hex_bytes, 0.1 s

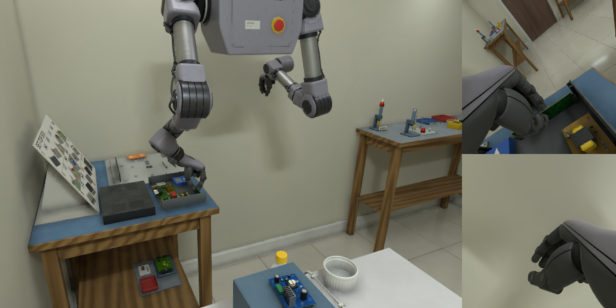R 175 274 1671, 0 93 37, -47 -33 82, 14, tips 15 32 124, 22 62 125, 5 62 126, -11 41 66, -27 38 59. L -127 541 1115, 4 100 2, -91 5 -41, 2, tips 15 -37 123, 21 -54 126, 5 -54 125, -12 -43 56, -28 -40 51. Base. Camera 566, 0 34 94, 100 -1 0

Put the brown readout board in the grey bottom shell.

800800800800800800D87800800800800800800800800800800800800800800800800800800800800800FFF7F484E82780D7CE8198007D2819800800800800800800800800800
